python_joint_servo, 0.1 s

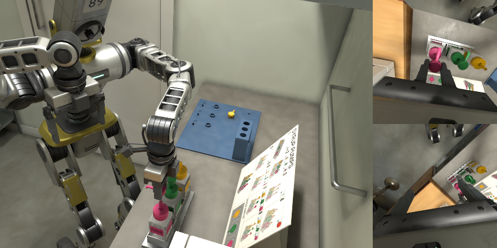R joints 144 41 -112 103 -48 98 -124, 364 -175 404, 0 0 -100, 0 100 0, 110. L joints 100 -6 -94 48 -79 93 -96, 525 -49 229, 0 0 -100, -50 87 0, 28. Torso joints 379. Base. Camera 1006 -431 920, -58 55 -60, 67 74 5
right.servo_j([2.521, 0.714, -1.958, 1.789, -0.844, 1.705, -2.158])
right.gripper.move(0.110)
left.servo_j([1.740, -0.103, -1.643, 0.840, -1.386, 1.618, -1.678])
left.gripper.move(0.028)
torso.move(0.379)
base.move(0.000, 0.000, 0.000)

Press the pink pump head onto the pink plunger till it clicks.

left.servo_j([1.734, -0.098, -1.646, 0.846, -1.390, 1.610, -1.674])
left.gripper.move(0.018)
